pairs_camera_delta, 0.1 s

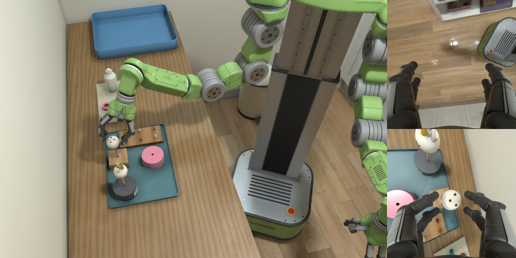R -281 29 1227, -34 84 43, -93 -24 -27, 48, tips 18 -31 147, 18 33 147, -18 33 147, -18 -33 147. L 527 365 1092, -5 66 75, -5 -75 66, 126, tips 18 74 147, 18 -74 147, -18 -74 147, -18 74 147. Base. Camera 1106, 0 -65 -76

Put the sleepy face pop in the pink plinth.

R: position x=-3 y=+10 z=+6 rotation rx=-0.1 ry=-0.2 rz=+0.1 grip=-9 thumb thumb_x=+0 thumb_y=+6 thumb_z=+0 index index_x=+0 index_y=-5 index_z=+0 middle middle_x=+0 middle_y=-6 middle_z=+0 ring ring_x=+0 ring_y=+6 ring_z=+0 | L: position x=+0 y=+0 z=+0 rotation rx=+0.0 ry=+0.0 rz=+0.0 | base forward=+0 left=+0 turn_left=+0.0
